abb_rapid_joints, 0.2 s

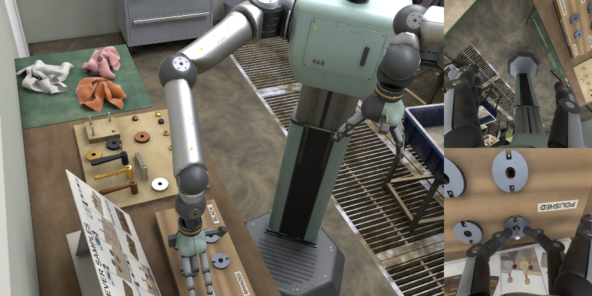R joints 83 29 -111 66 -60 4 92, 638 -244 67, 7 4 -100, 80 60 8, 18, tips 0 -19 144, 23 101 131, 0 17 146, -23 100 132. L joints 129 33 -96 125 -84 35 -88, 394 117 428, 0 0 -100, 0 -100 0, 126, tips 0 76 145, 23 -74 147, 0 -74 147, -23 -74 147. Torso joints 876. Base. Camera 1307 -10 1160, -71 -18 -68, -31 95 6
T_ROB_R: MoveAbsJ [83.3,29.3,-111.1,65.7,-60.3,3.7,91.8], vmax, fine, tool0;
T_ROB_R: g_MoveTo 17.7;
T_ROB_R: Set_thumb [0.0,-18.8,144.3];
T_ROB_R: Set_index [23.0,100.9,130.8];
T_ROB_R: Set_middle [0.0,16.6,146.5];
T_ROB_R: Set_ring [-23.0,99.5,132.0];
T_ROB_L: MoveAbsJ [129.0,33.1,-96.0,125.1,-83.6,35.4,-87.6], vmax, fine, tool0;
T_ROB_L: g_MoveTo 126.1;
T_ROB_L: Set_thumb [0.0,75.7,144.9];
T_ROB_L: Set_index [23.0,-74.1,146.5];
T_ROB_L: Set_middle [0.0,-74.1,146.5];
T_ROB_L: Set_ring [-23.0,-74.1,146.5];
Set_torso [876.4];
Set_base [0.0,0.0,0.0];

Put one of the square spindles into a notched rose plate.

T_ROB_R: MoveAbsJ [83.5,29.6,-111.0,66.1,-60.6,3.7,91.9], vmax, fine, tool0;
T_ROB_R: g_MoveTo 26.6;
T_ROB_R: Set_thumb [0.0,-26.2,146.2];
T_ROB_R: Set_index [23.0,102.8,129.6];
T_ROB_R: Set_middle [0.0,18.6,146.5];
T_ROB_R: Set_ring [-23.0,103.3,128.2];
T_ROB_L: MoveAbsJ [129.0,33.0,-96.0,125.1,-83.7,35.5,-87.7], vmax, fine, tool0;
Set_base [-0.1,0.0,0.0];
